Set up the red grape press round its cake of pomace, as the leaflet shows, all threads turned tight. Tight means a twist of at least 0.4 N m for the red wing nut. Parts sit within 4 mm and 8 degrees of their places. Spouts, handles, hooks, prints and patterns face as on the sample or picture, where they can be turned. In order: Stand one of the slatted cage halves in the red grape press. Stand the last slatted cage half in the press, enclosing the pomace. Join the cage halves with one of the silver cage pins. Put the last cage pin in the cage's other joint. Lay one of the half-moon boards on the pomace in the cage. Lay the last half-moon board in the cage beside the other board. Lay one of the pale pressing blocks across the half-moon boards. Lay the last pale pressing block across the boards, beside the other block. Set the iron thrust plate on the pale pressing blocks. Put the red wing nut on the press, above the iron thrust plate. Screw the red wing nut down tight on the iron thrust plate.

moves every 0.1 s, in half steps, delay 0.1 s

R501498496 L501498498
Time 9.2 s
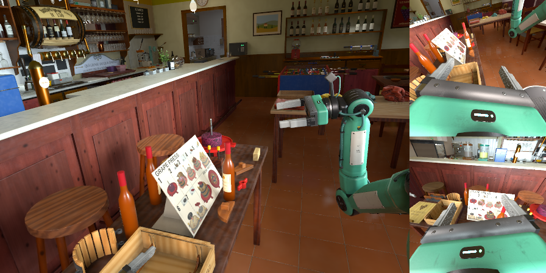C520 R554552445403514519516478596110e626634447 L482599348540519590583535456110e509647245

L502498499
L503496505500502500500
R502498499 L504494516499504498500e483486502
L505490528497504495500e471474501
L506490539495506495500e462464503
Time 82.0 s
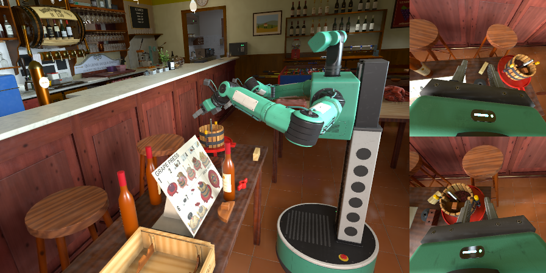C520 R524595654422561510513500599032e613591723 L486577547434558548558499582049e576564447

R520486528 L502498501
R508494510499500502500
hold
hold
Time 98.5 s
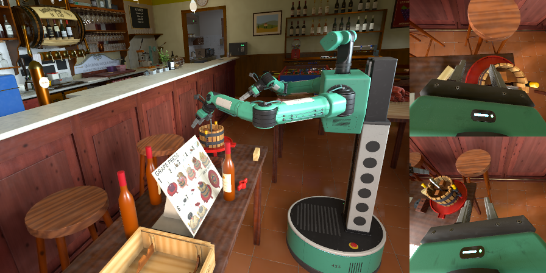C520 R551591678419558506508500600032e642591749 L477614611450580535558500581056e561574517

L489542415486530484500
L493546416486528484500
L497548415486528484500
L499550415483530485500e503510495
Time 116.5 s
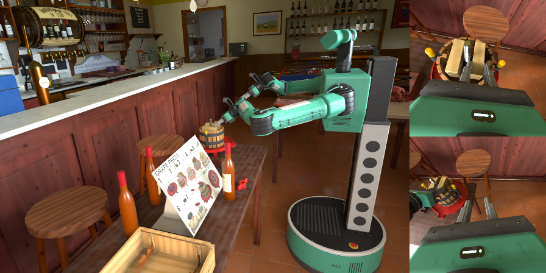C520 R551591678419558506508500600032e642590749 L507619635425560527534500594027e559584527

hold
L502500501500500500510
L502498501
hold
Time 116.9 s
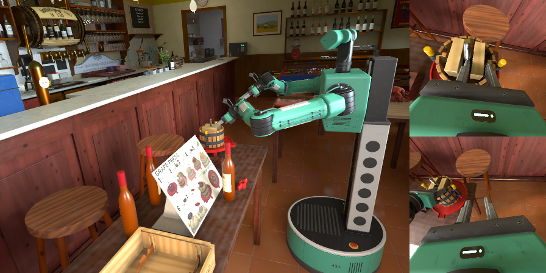C520 R551591678419558506508500600032e642590749 L507620635425560527534500594037e559585527

hold
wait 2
L507474496
L512450487
L512440460
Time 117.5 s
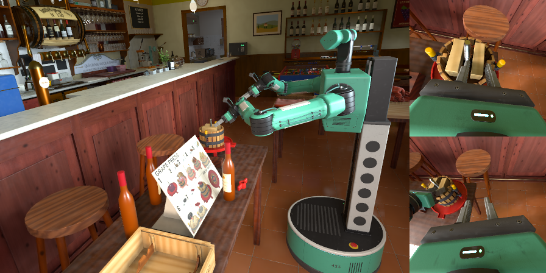C520 R550591678419558506508500600032e642590749 L508617634425560527534500594037e559584527

L510450428499500498521
L506476406499502496500e526478414
L502498397499502496500
L498516396499502498500
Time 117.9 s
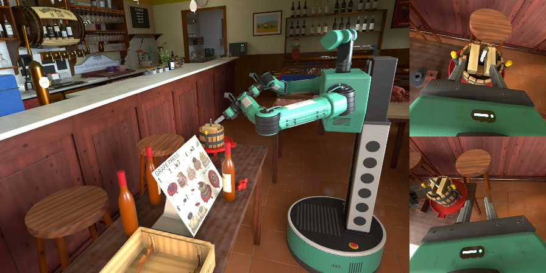C520 R551591678419558506508500600032e642590749 L510609619426561528535500594058e562579514

L496526398499502498500
L495532401499502498500
L494536403499502496500e551496424
L492540405499502496500
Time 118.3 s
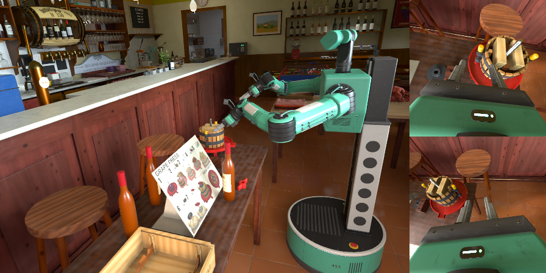C520 R551591678419558506508500600032e642590749 L508615598428563528536500593058e572580495

L489542406499502496500
L489550408497502497500
L486552412499502498500
L486556418499502498500
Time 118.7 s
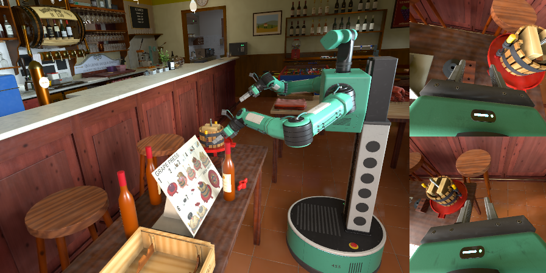C520 R551591678419558506508500600032e642590749 L506625579430565529538500593058e583580481

L483562421499502496500
L479568430e521504483
L474572442499502498500e510506492
L474564464e497514505
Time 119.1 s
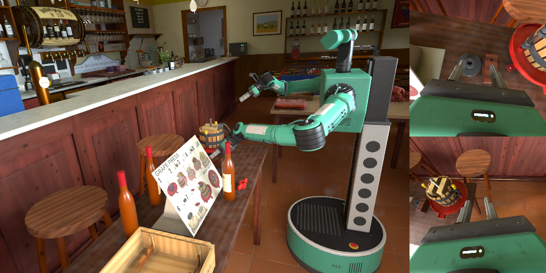C520 R551591678419558506508500600032e642590749 L501639563432567529539500592058e591581473

L479550484e489514512
L488526497498500499500e489512512
Le495504505
hold
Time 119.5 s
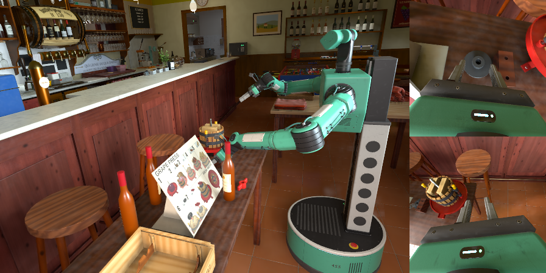C520 R550591678419558506508500600032e642590749 L497648560433568529540500592058e590583474

L504496501
L501500502
L490506508
L476512514
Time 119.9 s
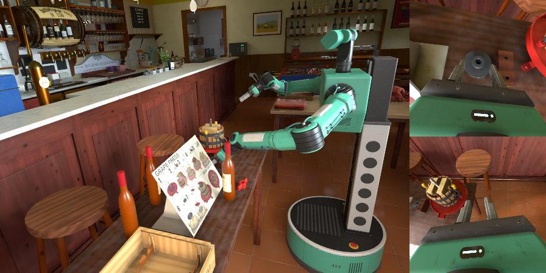C520 R551591678419558506508500600032e642590749 L496649560433568529540500592058e589583475

L471524517
L473532518
L485534511
L497528505
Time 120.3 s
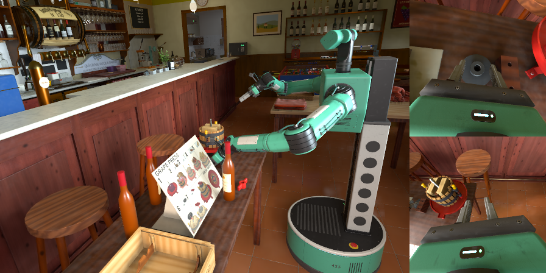C520 R550591678419558506508500600032e642590749 L490655563433568529540500592058e585587480

L502514501
hold
hold
L502500501500500500460
L502500501500500500460
